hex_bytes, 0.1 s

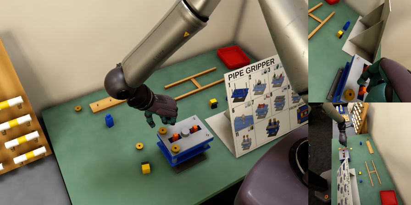R 22 641 517, -1 100 0, 94 1 35, 23, tips 15 20 124, 15 73 126, 6 43 74, -10 41 66, -22 39 59. Camera 807, 0 73 68, 100 0 0

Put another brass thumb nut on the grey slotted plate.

8577B27E67FE8166A1C29800800800800800800800800800800800800800800800
